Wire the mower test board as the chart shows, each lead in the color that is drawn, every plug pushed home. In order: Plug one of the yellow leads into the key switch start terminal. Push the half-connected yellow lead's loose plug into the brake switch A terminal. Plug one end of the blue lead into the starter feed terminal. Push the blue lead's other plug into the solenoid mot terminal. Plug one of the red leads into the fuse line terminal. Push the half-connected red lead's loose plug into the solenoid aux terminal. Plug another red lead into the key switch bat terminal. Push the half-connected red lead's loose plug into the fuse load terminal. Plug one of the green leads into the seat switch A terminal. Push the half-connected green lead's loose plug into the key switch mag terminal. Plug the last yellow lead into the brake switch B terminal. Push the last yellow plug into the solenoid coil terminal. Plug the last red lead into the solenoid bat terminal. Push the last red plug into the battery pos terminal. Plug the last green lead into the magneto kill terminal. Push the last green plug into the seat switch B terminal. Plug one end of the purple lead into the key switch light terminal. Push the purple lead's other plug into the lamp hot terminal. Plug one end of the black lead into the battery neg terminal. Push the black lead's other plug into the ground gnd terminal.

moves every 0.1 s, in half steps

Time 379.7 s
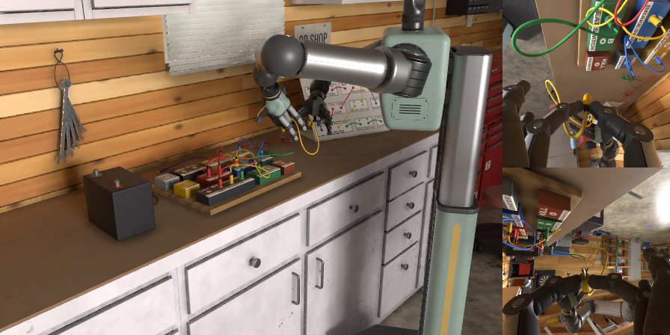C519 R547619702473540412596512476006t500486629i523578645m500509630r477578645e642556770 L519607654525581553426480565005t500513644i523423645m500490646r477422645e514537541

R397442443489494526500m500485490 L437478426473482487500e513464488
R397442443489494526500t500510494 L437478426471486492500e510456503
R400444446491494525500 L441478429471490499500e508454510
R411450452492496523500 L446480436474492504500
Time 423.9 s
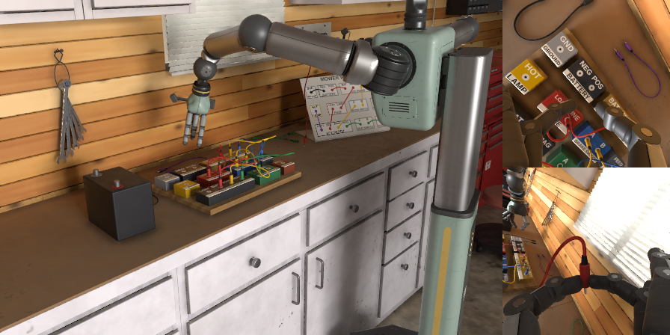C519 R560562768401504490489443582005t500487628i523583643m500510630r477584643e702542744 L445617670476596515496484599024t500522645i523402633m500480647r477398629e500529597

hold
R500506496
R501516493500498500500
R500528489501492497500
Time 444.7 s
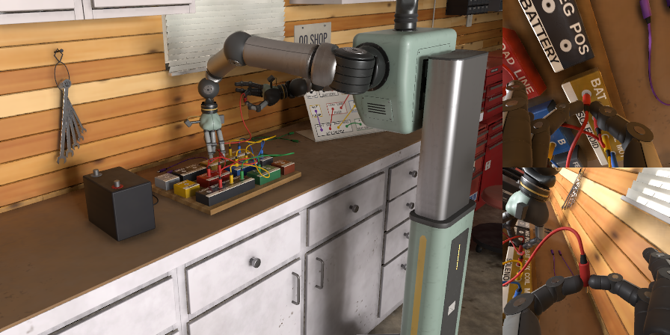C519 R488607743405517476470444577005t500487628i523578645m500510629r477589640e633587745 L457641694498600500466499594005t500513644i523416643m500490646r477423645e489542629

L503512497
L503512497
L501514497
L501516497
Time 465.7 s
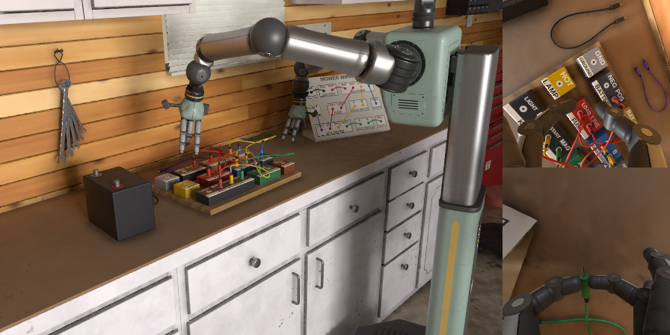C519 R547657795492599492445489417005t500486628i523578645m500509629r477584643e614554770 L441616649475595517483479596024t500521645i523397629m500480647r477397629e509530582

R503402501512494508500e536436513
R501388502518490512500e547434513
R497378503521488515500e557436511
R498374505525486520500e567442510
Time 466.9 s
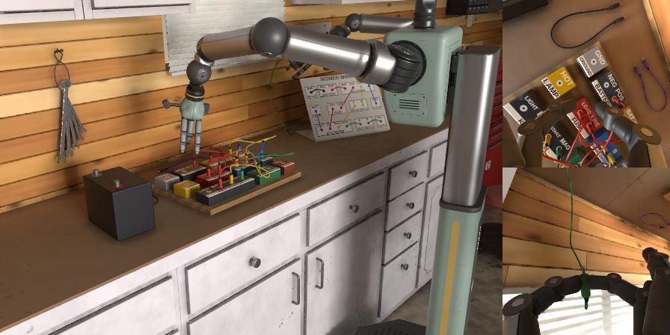C519 R543583801422560518483507402005t500486628i523578645m500509629r477584643e674542775 L441615649475595517483479596024t500521645i523397629m500480647r477397629e509530582

R496422512515464567500
R494436500514466561500
R492450486512468551500
R490466461509472537500
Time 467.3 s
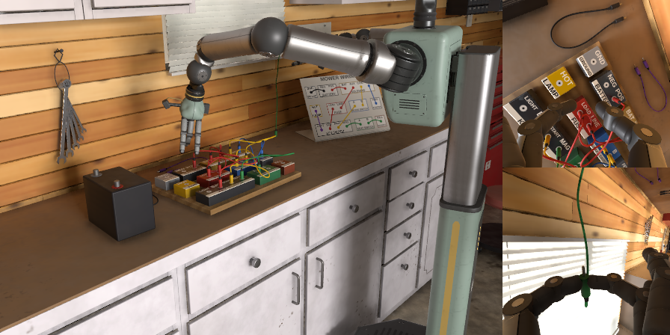C519 R541568801402520500503514401005t500486628i523578645m500509629r477584643e684551773 L441615649475595517483479596024t500521645i523397629m500480647r477397629e509530582

R487478436505474524500
R482490414503478512500
R481496402500482504500
R484498407498484501500
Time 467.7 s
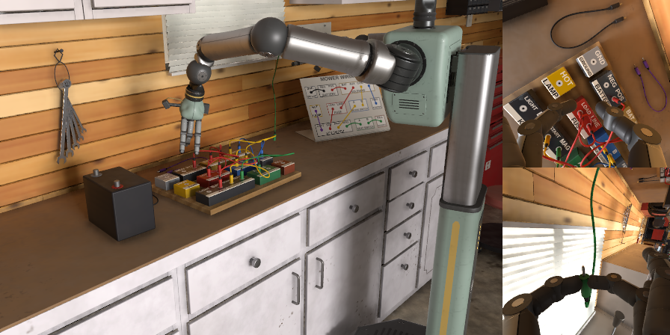C519 R537565782402509482519517403005t500486628i523578645m500509629r477584643e683551773 L441616649475595517483479596024t500521645i523397629m500480647r477397629e509530582

R486500424500486500500m500487491
R490500444500490500500
R495498465500494500500
R499498481500496500500
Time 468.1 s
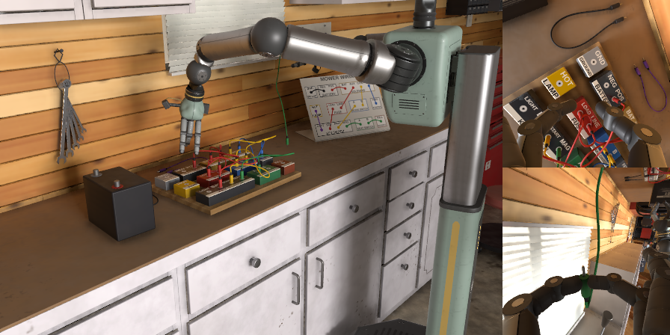C519 R535565771403509476525517405005t500486628i523578645m500509629r477584643e681551774 L441616649475595517483479596024t500521645i523397629m500480647r477397629e509530582

hold
hold
hold
hold
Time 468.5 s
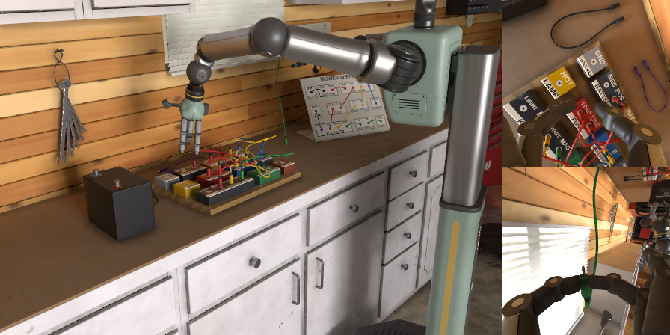C519 R535565771403509476526517405005t500486628i523578645m500509629r477584643e681551774 L441616649475595517483479596024t500521645i523397629m500480647r477397629e509530582

hold
R500504496503498501500
R501510493
R503518490507498501500
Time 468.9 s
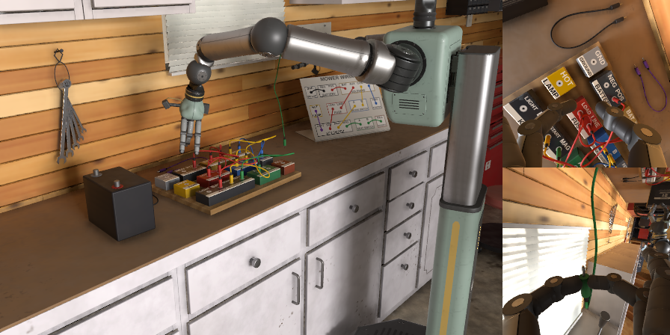C519 R535567770404509475526518405005t500486628i523578645m500509629r477584643e681551774 L441616649475595517483479596024t500521645i523397629m500480647r477397629e509530582

R505526487512496502500
R506534483512494504500
R507540480515492505500
R507542480517492504500
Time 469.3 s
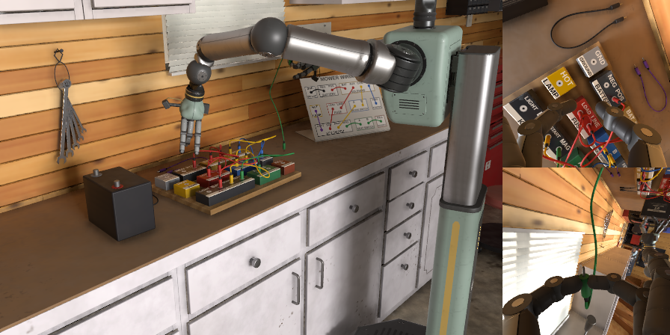C519 R536575767405510471530529409005t500486628i523578645m500509629r477584643e680552774 L441616649475595517483479596024t500521645i523397629m500480647r477397629e509530582

R507540480517492504500
R507540480515492505500
R507542480516492502500
R506540478516492502500t500506497m500486490
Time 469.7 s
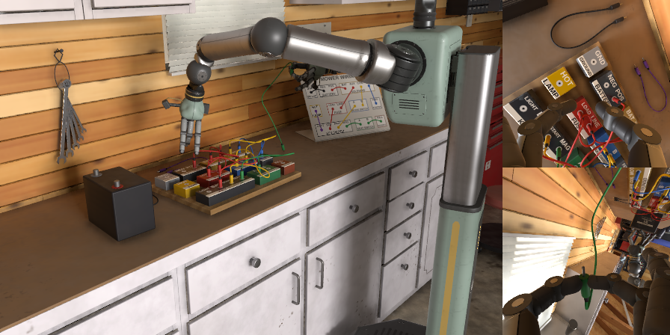C519 R537585763406511467535541415005t500486628i523578645m500509629r477584643e679553774 L441616649475595517483479596024t500521645i523397629m500480647r477397629e509530582

R506538478517492504500
R509540479517492504500
R509542479515492505500 L504498498
R507540480515492505500 L514492507501504502500
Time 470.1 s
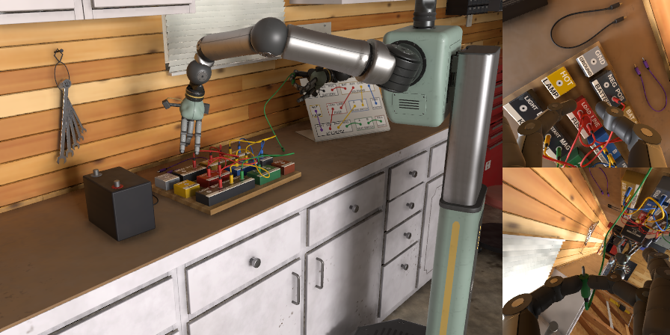C519 R538594759408512462538551423005t500486628i523578645m500509629r477584643e677554775 L441615649475595517484479596024t500521645i523397629m500480647r477397629e509530582

R506540478517492504500 L529486518503510503500
R506540478517492504500 L550478533507516506500
R508540477516492502500e486514502 L569472547507522508500
R510536472514492503500 L590466561509528511500
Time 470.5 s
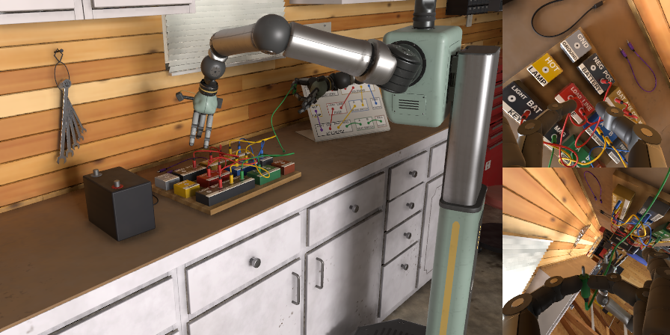C519 R539603754410515459541561433005t500486628i523578645m500509629r477584643e674556776 L454611658473593525498474597024t500521645i523397629m500480647r477397629e510528577

R513536464514492503500 L603464568510534513500
R515528451515492505500 L607464571510534513500
R516528439512494504500 L611466571512534514500e506482498
R520526432512494504500 L613470571511534517500
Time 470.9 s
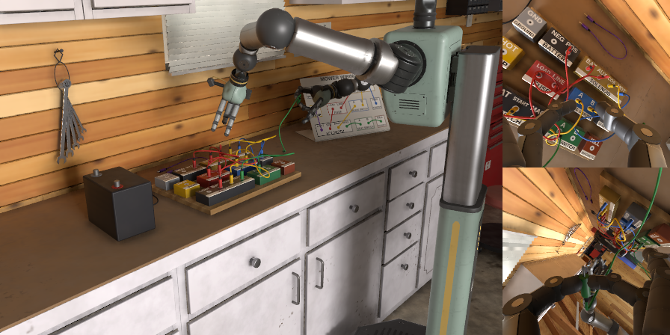C519 R542610743412516455543569441005t500486628i523578645m500509629r477584643e673558776 L477603675471587539526468591024t500521645i523397629m500480647r477397629e512525574

R524522426512494504500e501514497 L614472568511534517500
R525522423510494504500 L615474565511532517500
R525522423510494504500 L617474565510532520500
R520518432510494503500 L617480565511532521500e503480549
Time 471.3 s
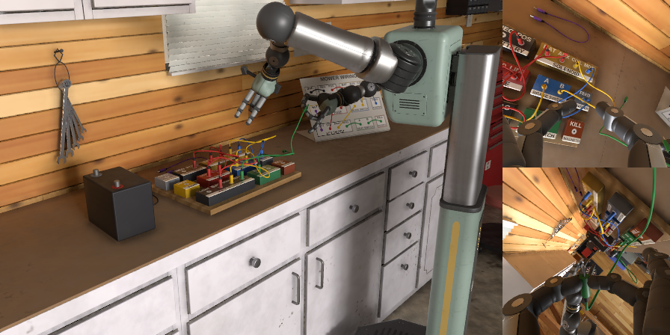C519 R548615727414517453543575449005t500486628i523578645m500509629r477584643e673560776 L503598690470579553552467579024t500521645i523397629m500480647r477397629e512521579

R515516442508494503500 L616482563511530521500
R513512458505496502500 L617484560509530522500
R510508472503498501500 L617486558510528524500
R505502485503498501500 L620492557510528524500e520474598
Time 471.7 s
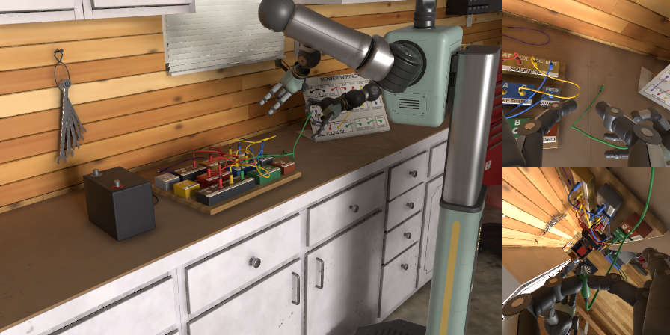C519 R550618719414518451543577453005t500486628i523578645m500509629r477584643e672562776 L529595704469570565573474563024t500521645i523397629m500480647r477397629e514516595

R502498495 L616500552510526524500
L599508542508520520500
L577516531506516515500
L548520517504510509500
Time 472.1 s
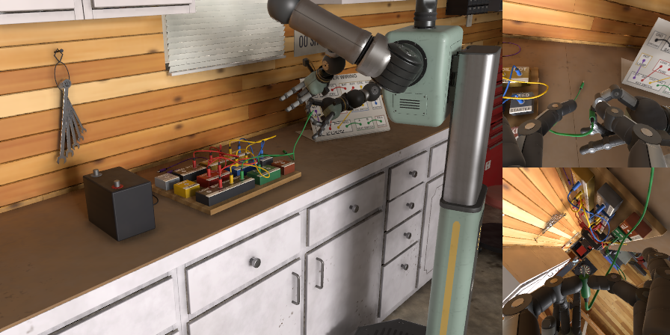C519 R550618719415518451543577453005t500486628i523578645m500509629r477584643e672562776 L548597713470562573585482550024t500521645i523397629m500480647r477397629e520512616

L526520507504504505500
L511512500
R500498496
hold
hold
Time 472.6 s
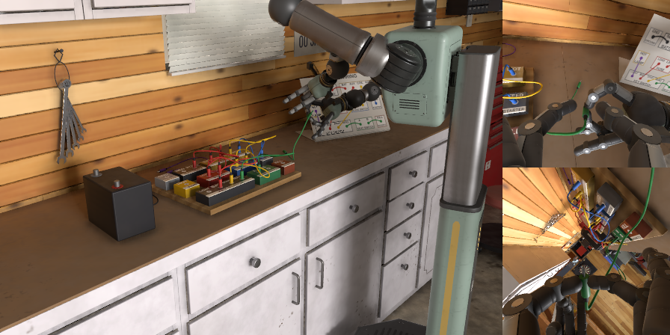C519 R550618719415518451543577454005t500486628i523578645m500509629r477584643e672562776 L550600714470561574585482549024t500521645i523397629m500480647r477397629e522514622

hold
hold
L498498496
Rt500506498m500486489
hold
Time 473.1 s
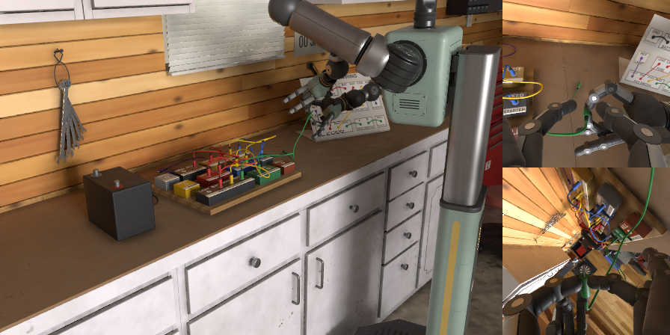C519 R550618719415518451543577453005t500486628i523578645m500509629r477584643e672562776 L550599714470561574585482549024t500521645i523397629m500480647r477397629e521514621

hold
L501504497
L503512501500502500500
L503524503
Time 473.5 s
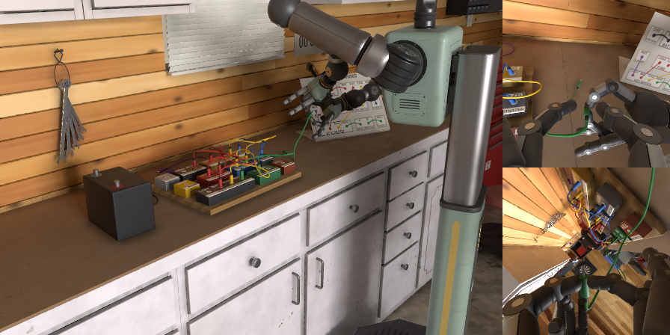C519 R550618719415518451543577453005t500486628i523578645m500509629r477584643e672562776 L550602714471561574585482549024t500521645i523397629m500480647r477397629e521515622

L506532504502502499500
L508536503502502499500
L509536501502502499500
L507530497502502499500
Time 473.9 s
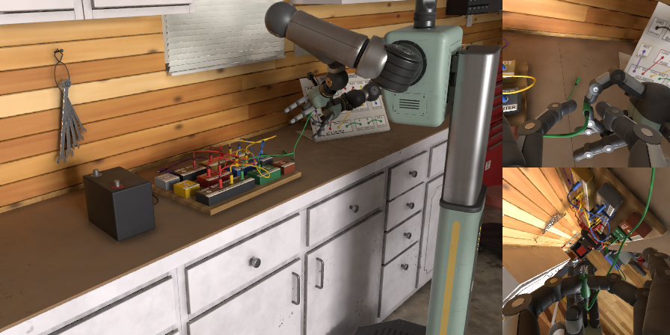C519 R550618719415518451543577453005t500486628i523578645m500509629r477584643e672562776 L552610715472560575586481547024t500521645i523397629m500480647r477397629e519522625

L509522494t500499500m500502500
L507514495t500498500i500501501m500503499e500508506
L505508496t500493498i500504504m500511496r500503502
L503502497t500498500i500501500m500501500r500501500
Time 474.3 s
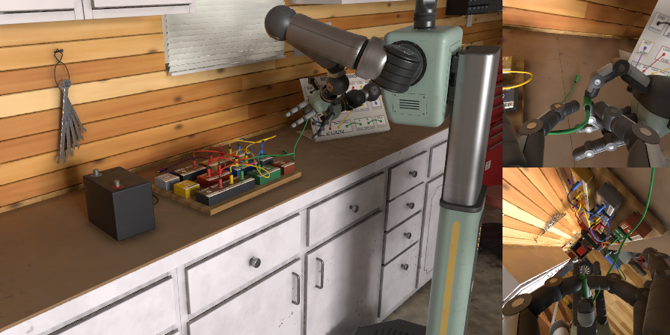C519 R550618719415518451543577453005t500486628i523578645m500509629r477584643e672562776 L553613715472560575586481547015t500518644i523398630m500486645r477399630e519524626

Lt500496499i500502501m500506499r500501501
Lt500502501i500499499m500496502r500498498
Lt500500501m500498501
Lt500497501m500501501
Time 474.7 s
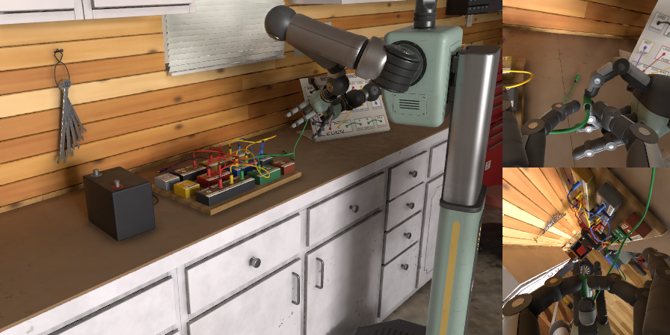C519 R550618719415518451543577453005t500486628i523578645m500509629r477584643e672562776 L553613715472560575586481547016t500518645i523400632m500484646r477398629e519525627

Lm500503501
Lt500495500m500504500
Lt500495500m500505500
Lt500501500m500505500
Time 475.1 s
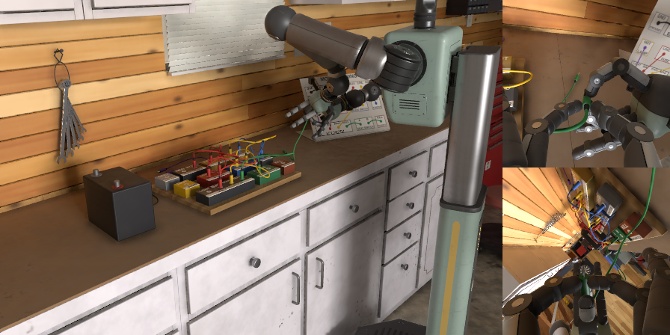C519 R550618719415518451543577453005t500486628i523578645m500509629r477584643e672562776 L553613715472560575586481547009t500514645i523399631m500488647r477398629e519525627

Lt500496499m500506498
Lt500487494i500501500m500519490r500502502
Lt500477488i500504503m500530481r500504503
Lt500475486i500506505m500533478r500506505
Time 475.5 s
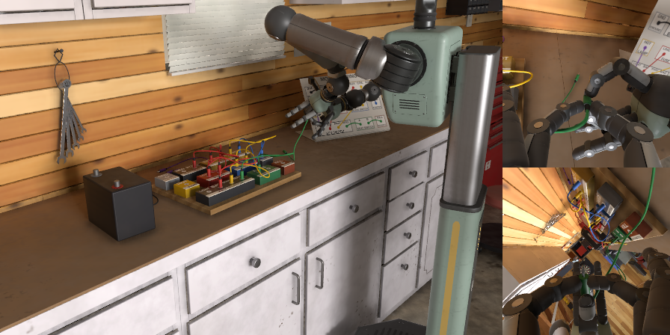C519 R550618719415518451543577453005t500486628i523578645m500509629r477584643e672562776 L553613715472560575586481547005t500513644i523405635m500490646r477400631e519525627

Lt500475487i500505504m500533479r500506505
Li500504503r500506505
Lr500507505
Li500503502r500507504
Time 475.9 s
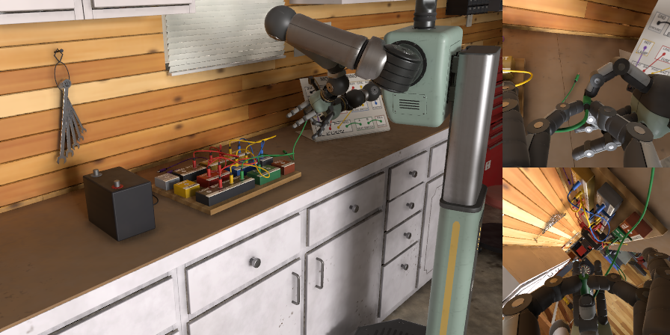C519 R550618719415518451543577453005t500486628i523578645m500509629r477584643e672562776 L553613715472560575586481547005t500513644i523409639m500490646r477408637e519525627

Lr500507504
Rt500505498m500489492r500504498 Lr500507504
Rt500502499m500496497r500501499 Li500501501
Rt500499500m500501500r500499500 Li500502501r500505503
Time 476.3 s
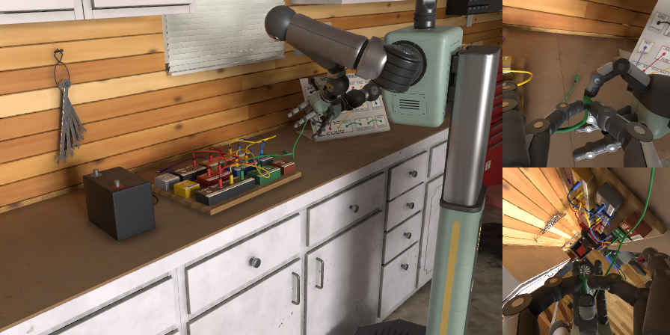C519 R550618719415518451543577453006t500485628i523578645m500509629r477585642e672562776 L553613715472560575586481547005t500513644i523411640m500490646r477415641e519525627

Rr500499501 Li500501501r500505503
Rt500499500m500501500r500497502
Rt500499500m500501500 Lt500477488r500505503
Rt500497500i500505498m500505500r500503498
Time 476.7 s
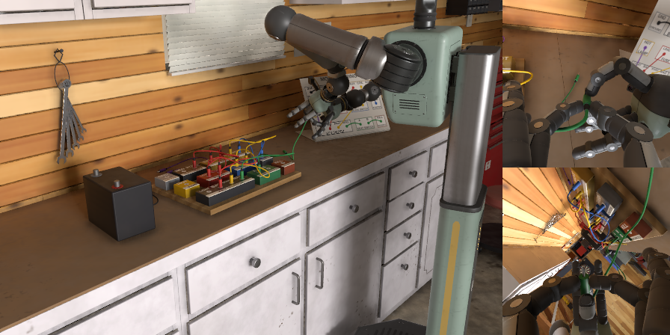C519 R550618719415518451543577453009t500484629i523578645m500510630r477583644e672562776 L553613715472560575586481547005t500513644i523413642m500490646r477420644e519525627

Rt500494500i500511494m500508500r500510494
Rt500493500i500514492m500507501r500513491
Rt500496500i500516490m500504501r500513491
Rt500500501i500513491r500509493
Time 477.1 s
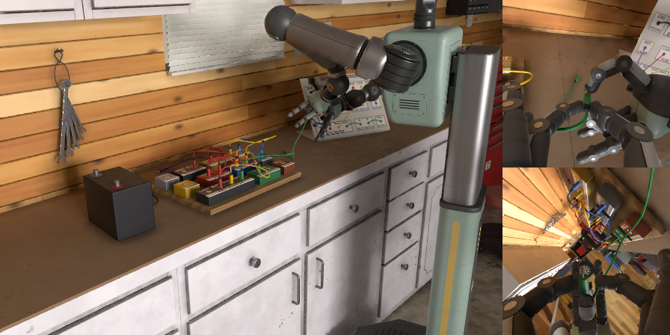C519 R550618719415518451543577453021t500478628i523592638m500517630r477595636e672562776 L553613715472560575586481547005t500513644i523413641m500490646r477422645e519525627

Rt500502500i500510492r500507494
Ri500506495
R506496500t500501500
R512494504i500502498r500504496
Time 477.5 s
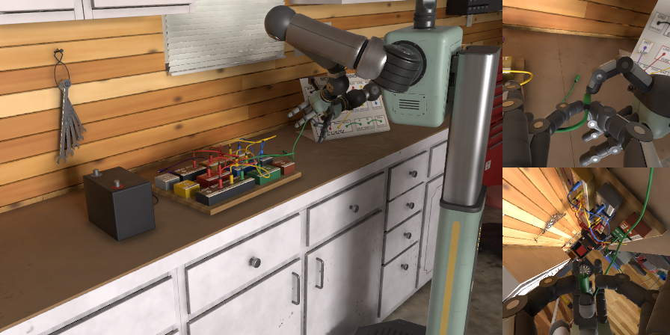C519 R551617719415518451543577453020t500480629i523602630m500518630r477598633e672562776 L553613715472560575586481547005t500513644i523413641m500490646r477422645e519525626

R523490510
R533486517501498497500
R530478527505494491500r500502498
R517476536511488485500
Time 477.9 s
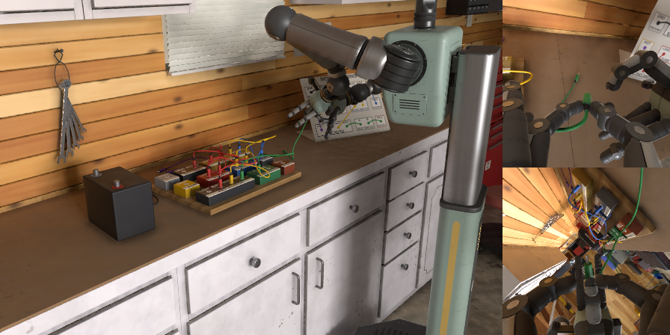C519 R556614724417523449548577457020t500480629i523602629m500518630r477598634e682559773 L553613715472560575586481547005t500513644i523413641m500490646r477422645e519525627

R492484549520482475500
R468496560528476463500r500502498
R446518569537472453500
R433540573545472447500
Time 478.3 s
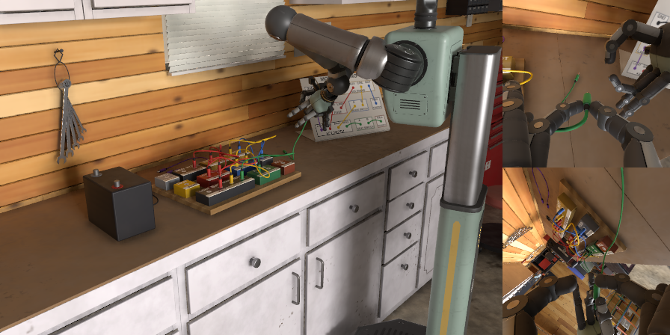C519 R549617739439557445574565485020t500480629i523602629m500518630r477595635e672554776 L553613715472560575586481547005t500513644i523413641m500490646r477422645e519525626

R430560567553476444500r500504497
R435574559556480442500
R445580546557484444500e296468471
R456584535556486447500r500504496e298484444
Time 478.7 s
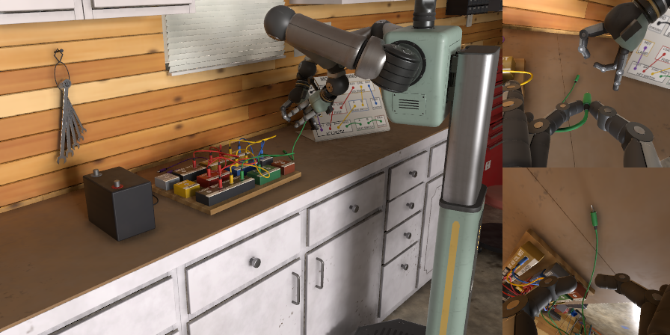C519 R537635752477592468594530516020t500480629i523602629m500518630r477599632e632545776 L552613715472560575586481547005t500513644i523413641m500490646r477422645e519524627

R464584528553488450500r500504496
R469576524550490454500
R476562516541492464500
R484542509529494475500
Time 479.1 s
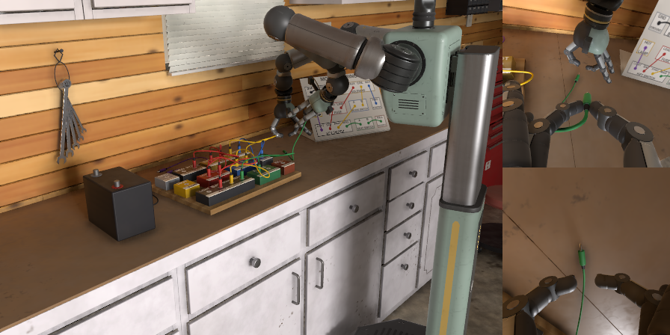C519 R532649758505600496596496526020t500480629i523602629m500518630r477599633e597545759 L552613715472560575586481547005t500513644i523413641m500490646r477422645e519524627

R493524505516496487500
hold
hold
hold
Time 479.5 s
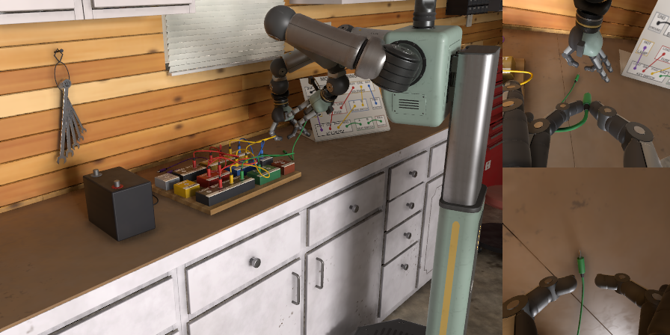C519 R531652759511599503595489528020t500480629i523602629m500518630r477599633e590547754 L553613715472560575586481547005t500513644i523413641m500490646r477422645e519524627

hold
hold
R500500496
hold
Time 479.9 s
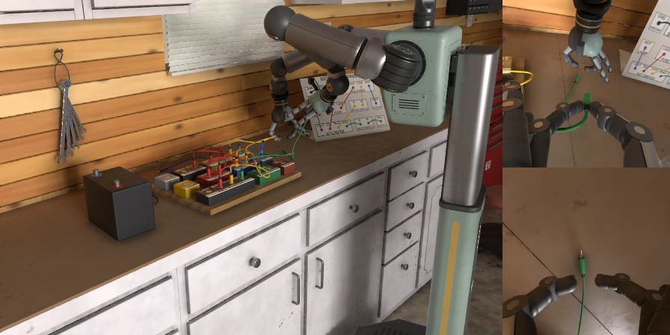C519 R531652759511599503595489528020t500480629i523602629m500518630r477599633e590547753 L552613715472560575586481547005t500513644i523413641m500490646r477422645e519524627

hold
R501506497
R501516497
R500528496
